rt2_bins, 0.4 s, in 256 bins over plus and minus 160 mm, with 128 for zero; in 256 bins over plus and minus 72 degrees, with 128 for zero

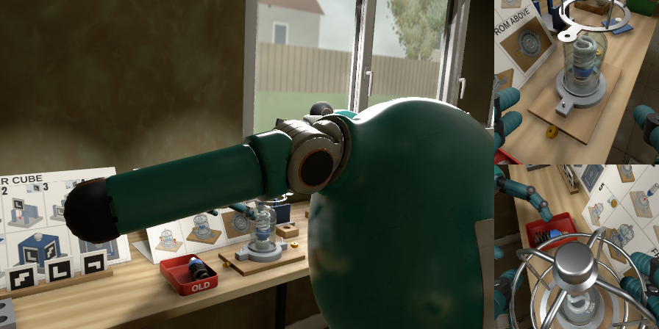R 455 1 294, 20 70 -69, 96 -28 -1, 90, tips 0 -57 146, 12 54 147, -12 47 146. L 390 156 192, 38 -72 -57, -88 -47 0, 99, tips 0 59 145, 12 -57 147, -12 -57 147. Base. Camera -456 650 512, 83 -53 -19, -53 -85 3

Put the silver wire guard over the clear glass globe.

0 130 138 90 128 128 128 104 128 128 128 128 128 128 128 128 128 128 128 128 128 128 128 53 128 128 128 128 128 128 128 128 128 128 128 128
